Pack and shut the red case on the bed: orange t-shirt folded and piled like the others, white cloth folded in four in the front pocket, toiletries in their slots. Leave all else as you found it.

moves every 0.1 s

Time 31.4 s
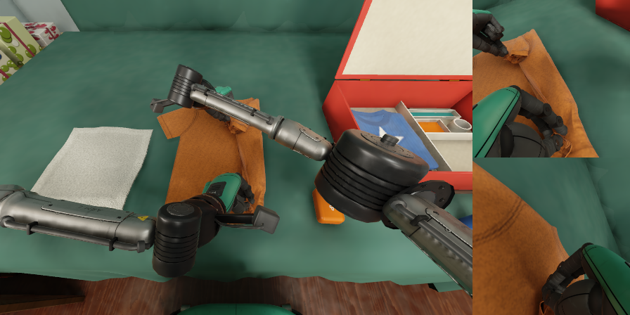C556 R490600353539592499502500600000t516549621i518556626m506550623r490543556l478542551e541552279 L505601286538592499498500400000t517456623i528447625m508448624r490457556l478459551e400547267 E500527

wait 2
R500500500 L500500500
hold
Rt503523487 Lt502471485
Rt502515492i502485493m499492495r500499502l501499501 Lt501479490i492513494m497510494r500501502l500501501
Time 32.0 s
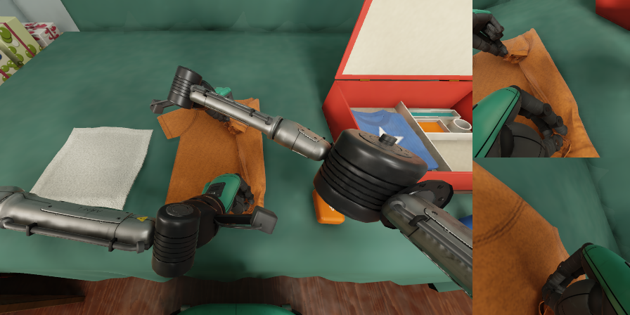C556 R490601353539592499502500600000t516549621i518556626m506550623r490543556l478542551e540552279 L504601286539592499498500400000t517456623i528447625m508448624r490457556l478459551e400547267 E500527

Rt500500499i504493498m500501500r500499504l500500503 L500500498t499494498i494504498m498503498r500501504l501501503
Rt499485503i503504500m500510502r501497507l500499504 Lt498510502i497494500m499492501r500503507l501502507
Rt499487504i501503500m501508502r500498507l501498507 L500500498t498507502i498498499m499496501r500502508l501501505
Rt500483503i501508500m501512502r500499505l501498505 L500499498t498512501i499493499m499491501r500501505
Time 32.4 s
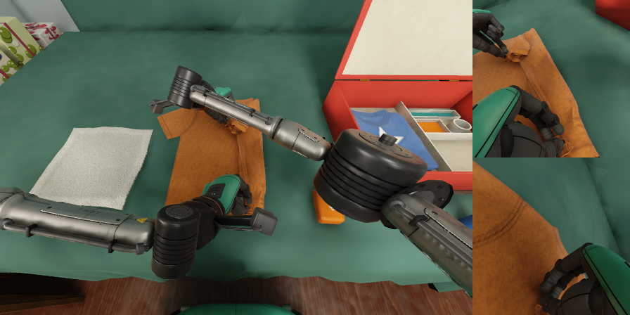C556 R490601353539592499502500600003t515539623i523557625m506557625r490540563l478540556e540552279 L504601286539592499498500400004t516462624i524443625m507443625r490460563l479461557e400548267 E500527

Rt500494501i501503500m500504500r500500502 L500499498t499504500i499497500m499497500l500500502
Rt500492500i500507500m500507500r500500502l500500501 L500500498t500507500i500493500m500493500r500500501
Rt500498500i500502500m500502500r500500501 L500500498t500502500i500498500m500498500l500500502
Rt500493500i500507500m500507500 L500500498t500507500i500493500m500493500
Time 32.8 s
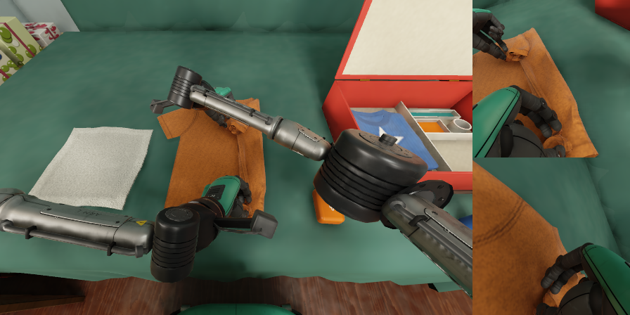C556 R490601353539592499502500600019t515530624i524564625m506564625r490540566l479539559e540552279 L504601285539592499498500400017t515469624i524437625m506437625r490460566l479461559e400548267 E500527

Rt500498500i500502500m500502500 L500499498t500502500i500498500m500498500
Rt500493500i500507500m500507500 L500499498t500507500i500493500m500493500
Rt500497500i500502500m500502500 L500500498t500502500i500498500m500498500
Rt500493500i500507500m500507500 L500500498t500507500i500493500m500493500
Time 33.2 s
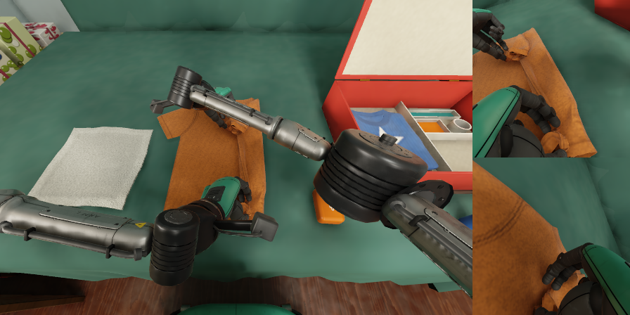C556 R490601353539592499502500600029t515525624i524569625m506569625r490540566l479539559e540552279 L504601284539592499498500400027t515474624i524432625m506432625r490460566l479461559e400548266 E500527

Rt500492500i500507500m500507500 L500500498t500508500i500492500m500492500
Le501497502
hold
Rt500499500i500501500
